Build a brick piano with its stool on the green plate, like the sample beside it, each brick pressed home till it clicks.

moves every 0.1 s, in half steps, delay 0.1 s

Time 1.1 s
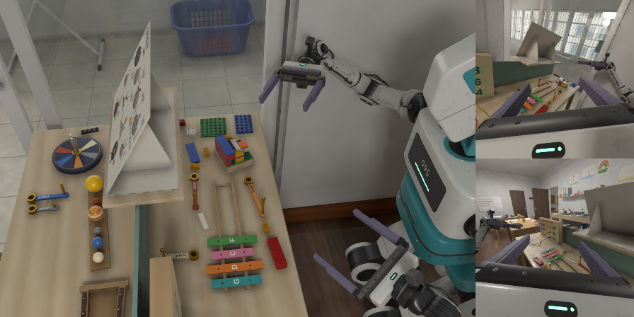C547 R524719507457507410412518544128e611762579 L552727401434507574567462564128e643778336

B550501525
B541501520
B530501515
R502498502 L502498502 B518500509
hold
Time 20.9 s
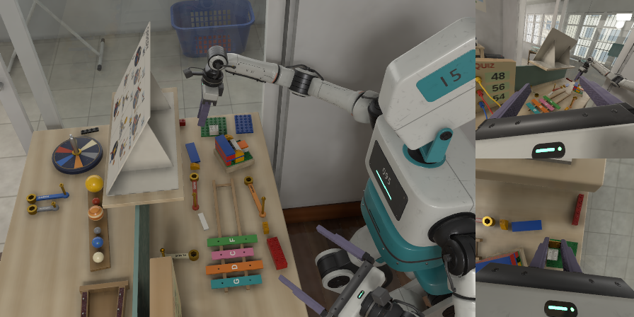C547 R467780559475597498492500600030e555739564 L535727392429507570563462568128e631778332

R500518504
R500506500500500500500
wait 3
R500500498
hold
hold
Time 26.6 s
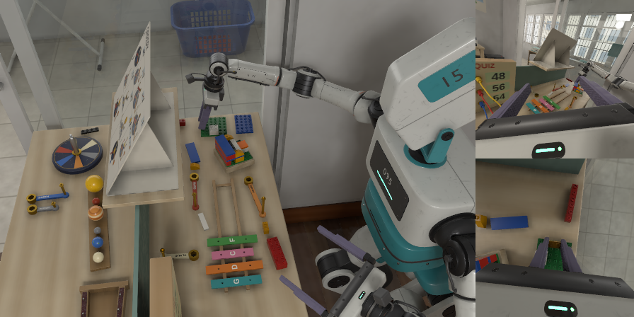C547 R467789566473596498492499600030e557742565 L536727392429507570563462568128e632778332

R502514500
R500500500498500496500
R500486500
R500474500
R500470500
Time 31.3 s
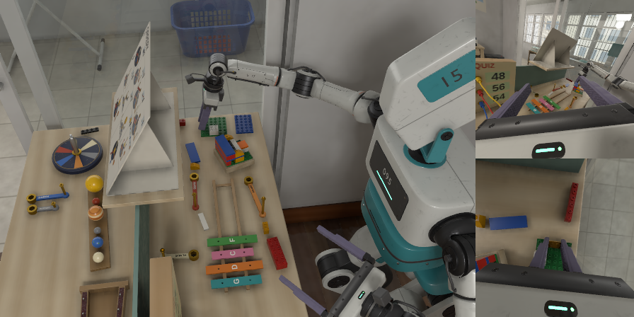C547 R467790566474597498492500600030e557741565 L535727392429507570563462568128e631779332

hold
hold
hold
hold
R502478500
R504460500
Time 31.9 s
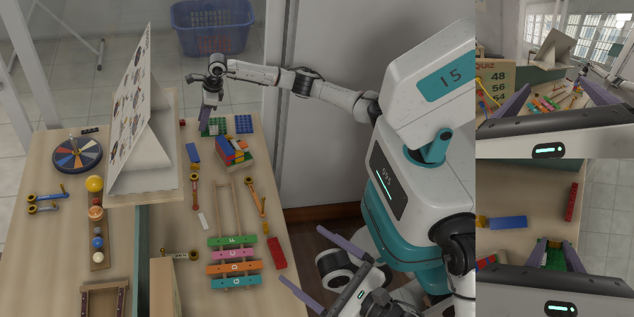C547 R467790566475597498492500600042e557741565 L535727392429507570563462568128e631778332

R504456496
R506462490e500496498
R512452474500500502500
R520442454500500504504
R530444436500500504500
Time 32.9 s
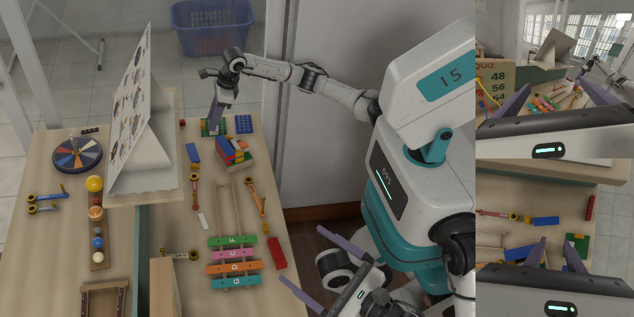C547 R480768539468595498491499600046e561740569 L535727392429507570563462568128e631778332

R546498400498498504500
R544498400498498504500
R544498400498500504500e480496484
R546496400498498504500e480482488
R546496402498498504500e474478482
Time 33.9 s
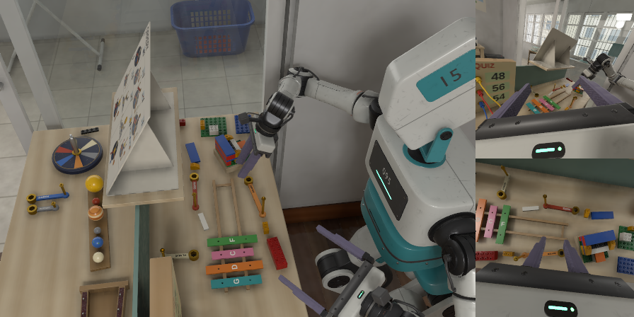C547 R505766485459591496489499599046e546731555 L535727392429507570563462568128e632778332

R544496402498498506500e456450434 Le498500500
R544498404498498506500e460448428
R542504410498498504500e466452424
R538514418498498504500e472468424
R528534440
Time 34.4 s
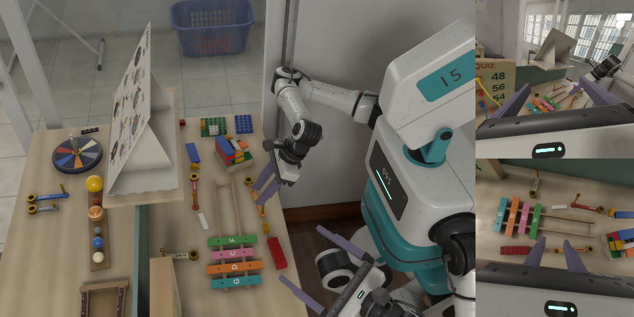C547 R517767459454589495487499599046e536719534 L535727392428507570563462568128e631779332

R516552464
R506552484498500500500
R502540496
R502522500
hold
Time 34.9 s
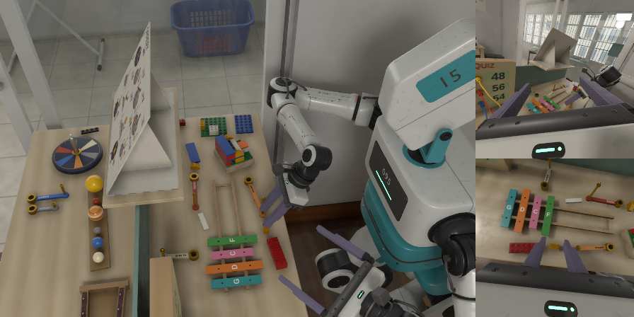C547 R520777452453588494487500599046e534724529 L535727392429507570563462568128e631779332

hold
hold
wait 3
R498518502
R498538504
R498552504
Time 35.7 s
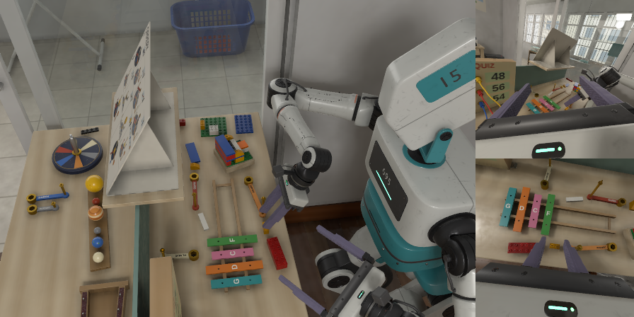C547 R520781453453588494487500599046e534727530 L535727392429507570563462568128e631779332

R498552502
R498538502
R498520502
R500508500
hold
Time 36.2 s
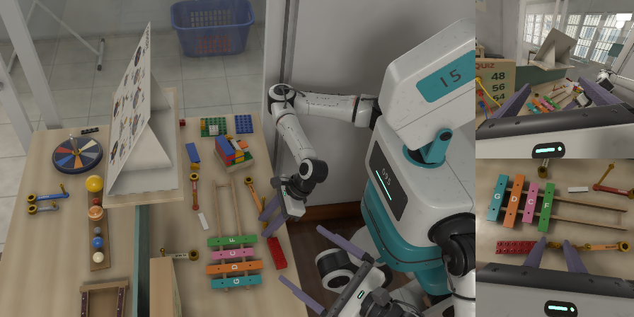C547 R519791453453588494487500599046e534732531 L535727392429507570563462568128e631779332

hold
R500498500500502500460
R500498500500500500460
R500500500500500500460
R500500500500500500464
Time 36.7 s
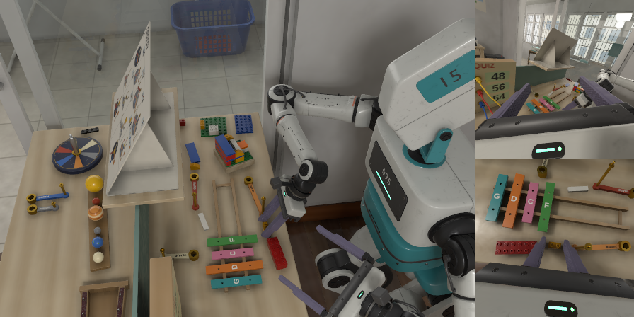C547 R519791453453588494487500599036e534732531 L535727392429507570563462568128e631779332

hold
hold
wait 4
R500484500
R500466500
R500438500
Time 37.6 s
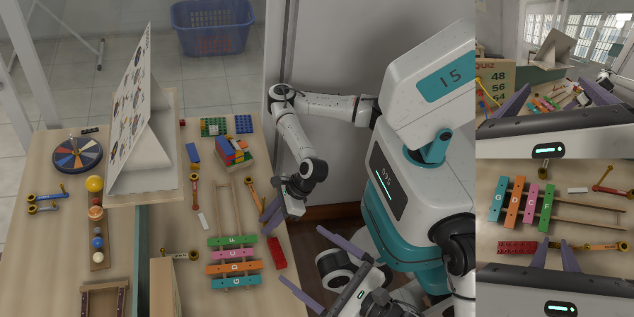C547 R519787453453588494487500599030e534730530 L535727392429507570563462568128e631779332

R500416502e500450498
R498406508e504440504
R494406518e510436518
R488416540e522438540
R482430560500502500500e530454560
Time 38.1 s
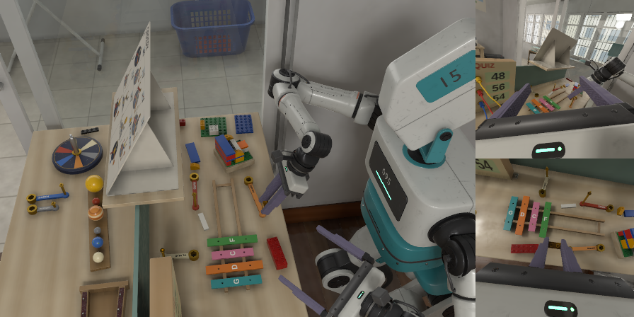C547 R518763458453588494487500599030e537714535 L535726392429507570563462568128e631778333

R478454578
R474474590
R470488598
R470496602502502500500
R470500604
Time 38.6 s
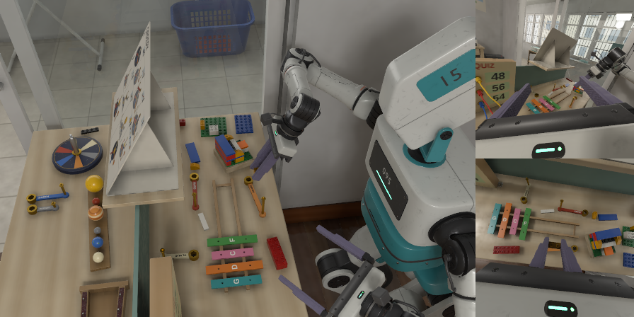C547 R511756483453588494488500599030e550716559 L535727392429507570563462568128e632779333

R470502604
R468500604500502500500
R470500602
R470500602
R470500602502502500500
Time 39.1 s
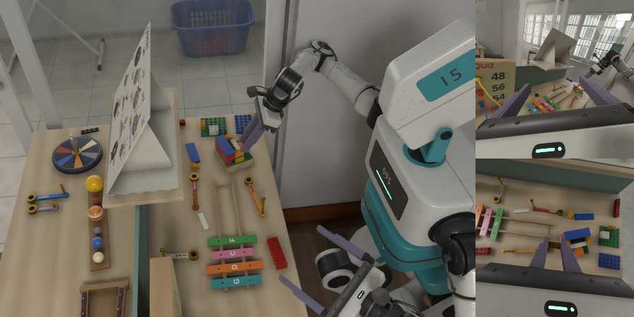C547 R503756511453588494489501599030e570721576 L535727392429507570563462568128e632779333

R470500602
R470500604
R470500604500502502500
R470500602
R470506598
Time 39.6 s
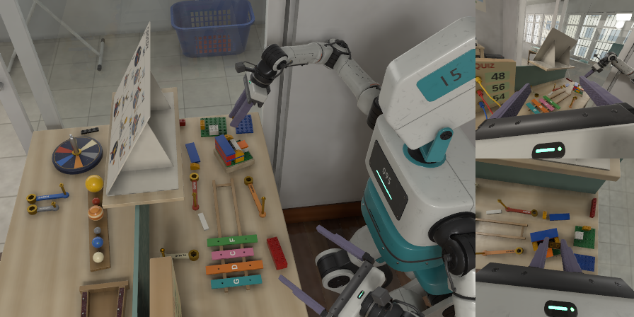C547 R494756539453588495490501600030e584724582 L535727392429507570563462568128e632779333

R472516594502502500500
R476538584
R480558572
R482574562
R484582552500502502500
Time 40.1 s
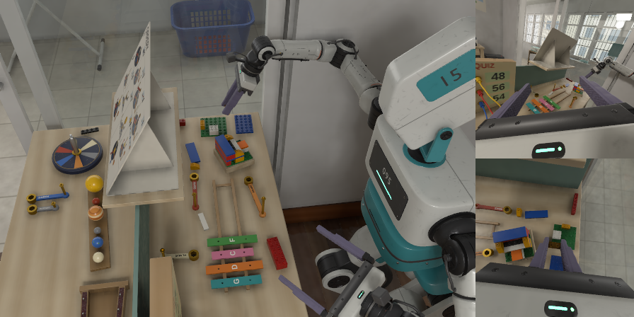C547 R488768561454589496491500600030e590725584 L535727392429507570563462568128e632778333

R488574540
R492558528
R496538516
R498520506
hold
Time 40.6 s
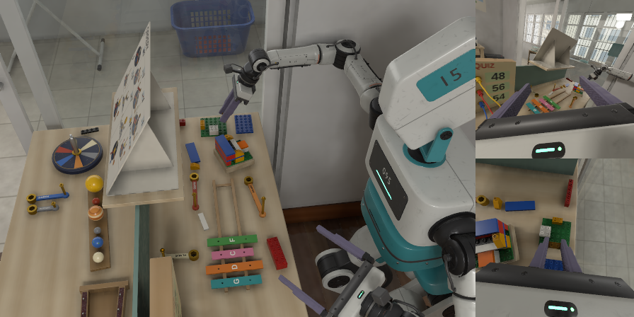C547 R486782568453588496492500600030e591726585 L535727392429507570563462568128e632778333

hold
R500500500
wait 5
R500508500
R500518500
R500522500
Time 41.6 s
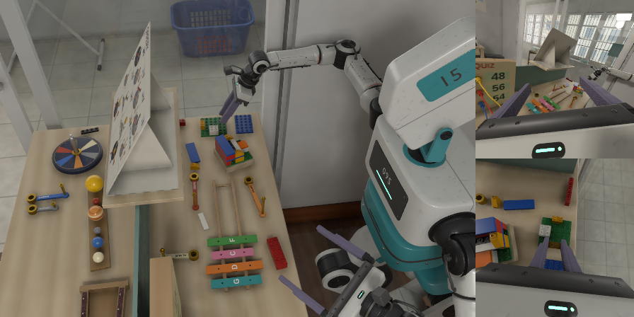C547 R486784568453588496492500600030e591726585 L535727392429507570563462568128e632778333

R500518500
R500512500
hold
hold
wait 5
R498504500
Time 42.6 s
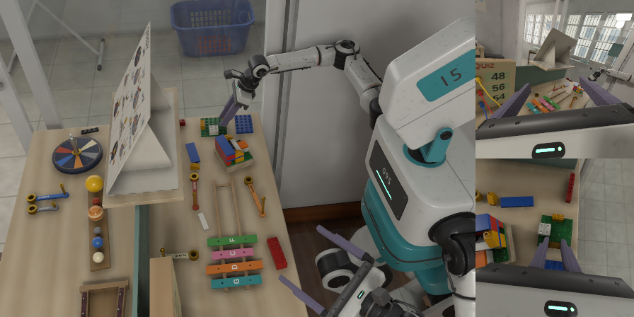C547 R486787568453588496492500600030e591726585 L535727392429507570563462568128e632778333

R498506500500498498500
R500506500
R500504502500500500500
R500506502
R504516500
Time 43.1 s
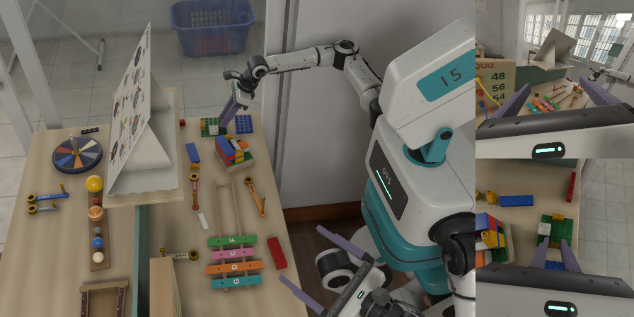C547 R485788568453588496491500600030e591726584 L535727392429507570563462568128e632778333

R506524500500500498500
R506524500500500496500
hold
hold
R502510500500500496500
R500502500500500498511
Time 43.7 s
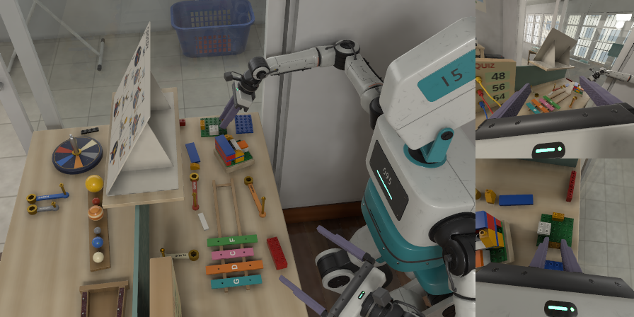C547 R486789568453588496491500600030e591726585 L536727392429507570563462568128e632779333

R500500500
hold
hold
hold
hold
R500478500
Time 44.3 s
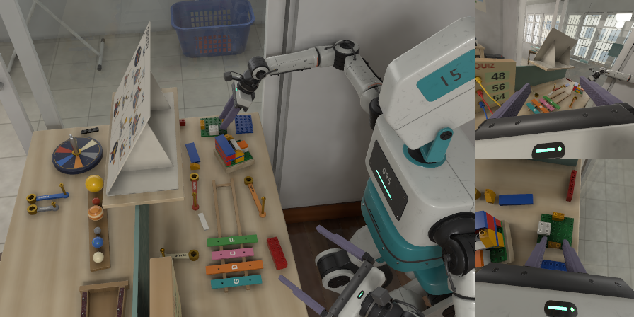C547 R486789568453588496491500600041e591726585 L535727392429507570563462568128e632778333

R502458500
R500458500
R492464502
R476456502500502504500
R460444502500502506496
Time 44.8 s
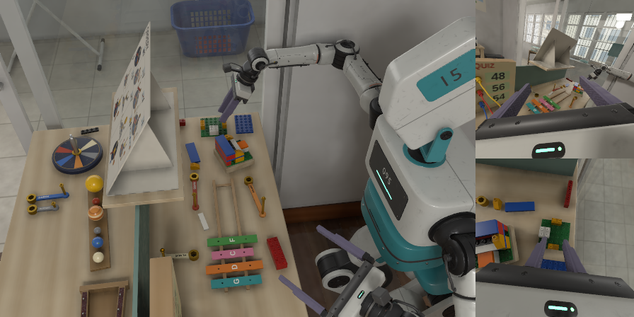C547 R484778568452588496492500600041e589726584 L535727392429507570563462568128e632778333

R440444504500502510500
R422456504498502512500e446496482 Le500500498
R408474506498502514500
R400486506500504516500
R404506506502504516500
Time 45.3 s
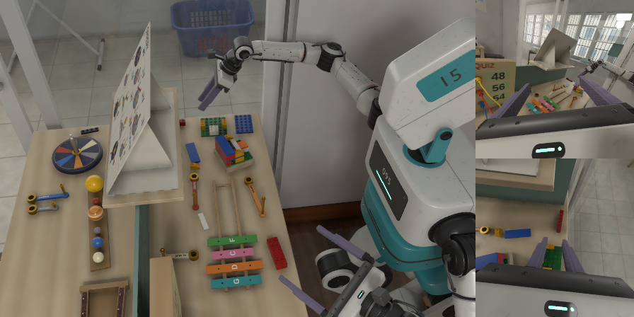C547 R465768570444583496493501600037e578725580 L535727392428507570563462568128e632778332

R406516506500504516500
R418528508500504514500
R432540506500504512500
R452538504500502510500
R470530502
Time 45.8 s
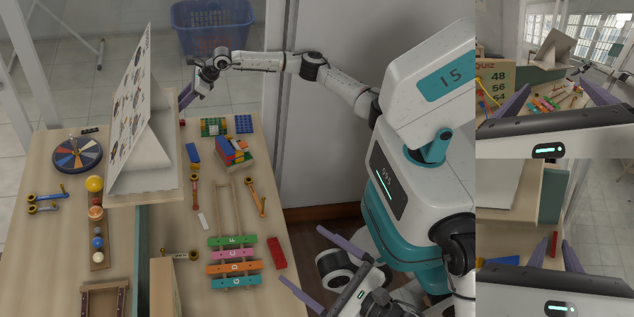C547 R442775571434575497496501600037e561729570 L535727392429507570563462568128e632778332

R488516502502500504500
hold
hold
hold
hold
hold
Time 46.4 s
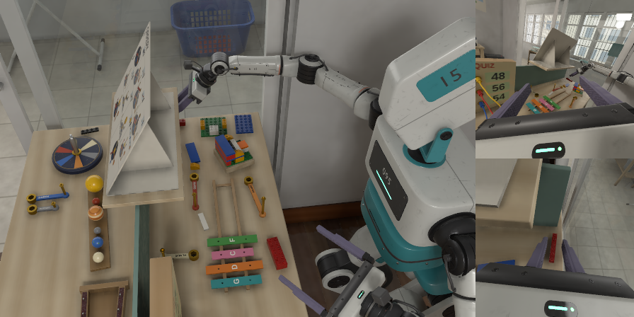C547 R440777571433574498496500600037e560730570 L535727392429507570563462568128e632778332

hold
R498520500
R498540500
R498554500500502500500
R500554500
R500540500
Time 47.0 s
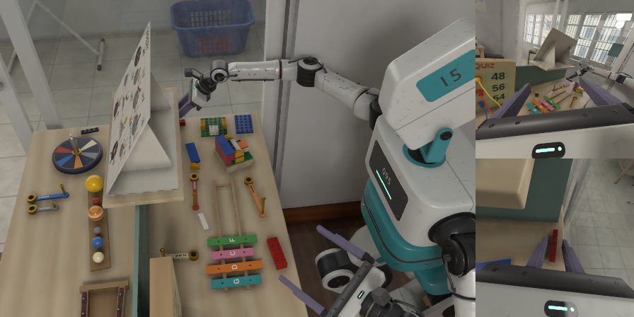C547 R440787571433574498497500600037e560733569 L535727392429507570563462568128e632778332

R500522500
hold
hold
R500500500500500500462
hold
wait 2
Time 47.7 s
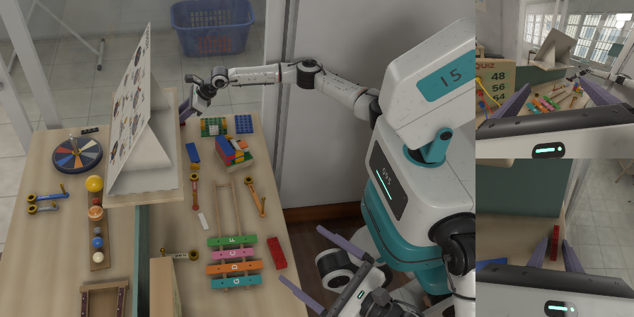C547 R440790571433574498497500600037e560734569 L535727392429507570563462568128e632778332

hold
hold
hold
hold
R500484500
R502468500
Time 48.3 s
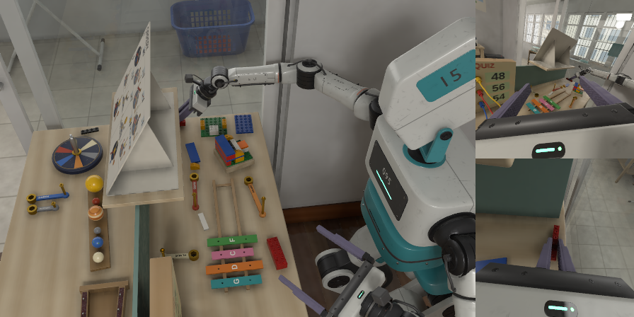C547 R440789571433574498497500600014e560734569 L535727392429507570563462568128e632778332

R510444502
R520428504
R536422506498498498500
R550430508498496498500
R568450512500496500500
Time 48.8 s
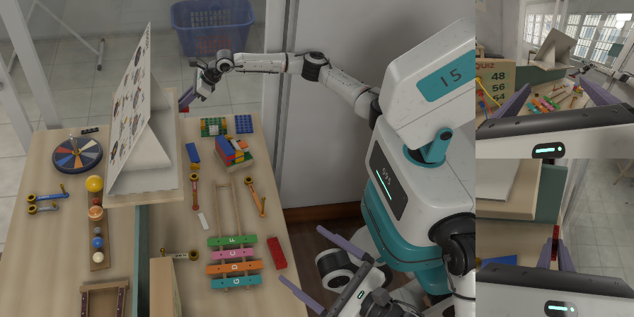C547 R447771573433575497496500600014e567728574 L535727392429507570563462568128e632778332

R582472514500496500500
R590496514500494500500
R590516514
R580536512498496498500
R566550510498496498500
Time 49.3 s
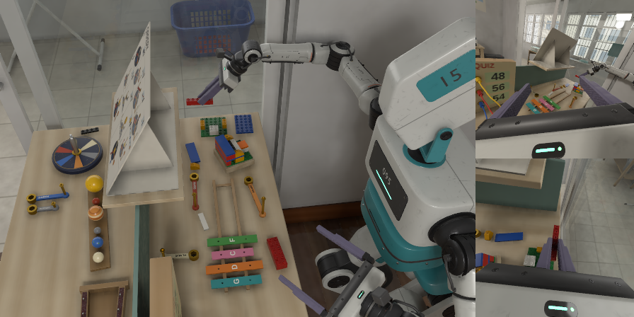C547 R470771576433574495493500600014e590726584 L536727392429507570563462568128e631778332

R544556506
R526550504
R512534502500498500500
R504518500
hold
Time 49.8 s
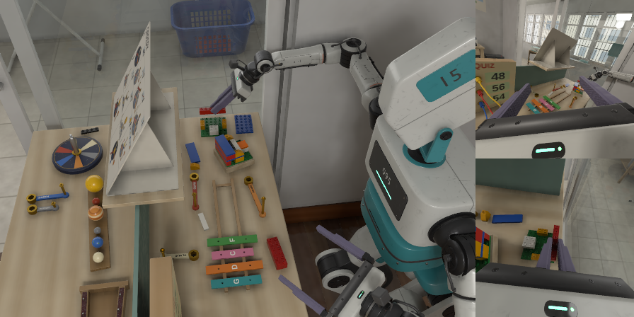C547 R477782577433574494491500600014e597725586 L535727392429507570563462568128e631778332

R500502500
hold
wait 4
R500508500
R500518498
R498522498
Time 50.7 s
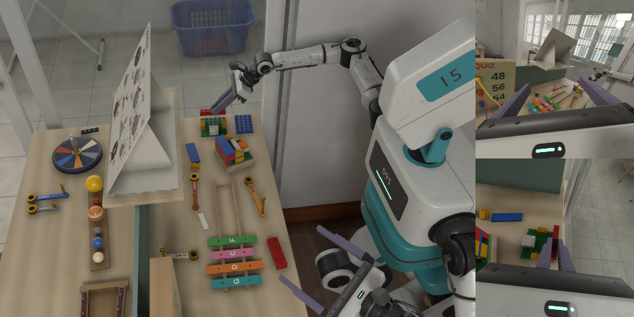C547 R477784577433574494491500600014e597725586 L535727392429507570563462568128e632778332

R500520500
R500512502500502498500
hold
R500500500500500500500
hold
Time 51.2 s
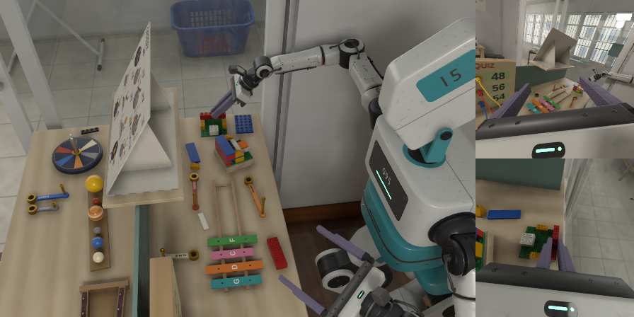C547 R477786577434575494491500600014e596725586 L535727392429507570563462568128e632778332

hold
hold
hold
R500498500
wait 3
R500502498
R500504498
R500506500
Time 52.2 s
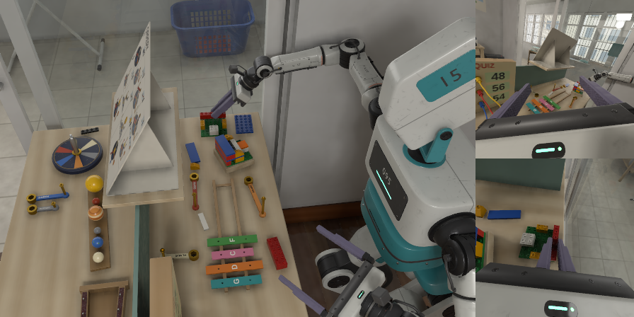C547 R477787577434574494491500600014e596725586 L535727392429507570563462568128e632778332

R500506500
R500506500
R500508500
R502514500
R504522500500500498500
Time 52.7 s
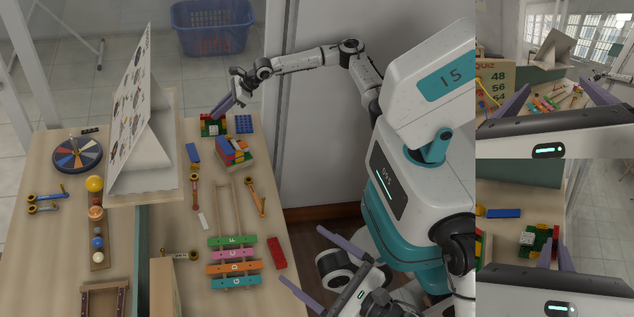C547 R477788577433574494491500600014e596725586 L536727392429507570563462568128e632778332

R506530500500500494500
R508538500
R508536500
hold
hold
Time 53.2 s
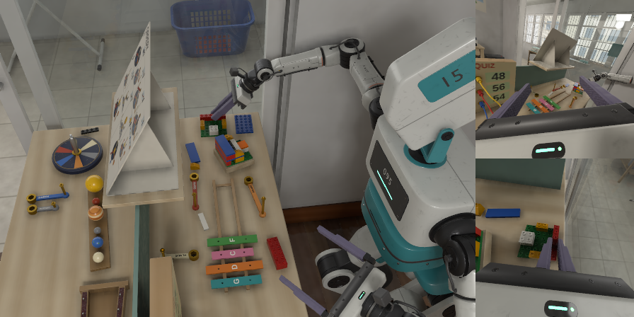C547 R477789577432573494491500600014e596725585 L536727392429507570563462568128e632778333

R504518500500500494500
R500504500500500496511
R500500500
hold
hold
hold
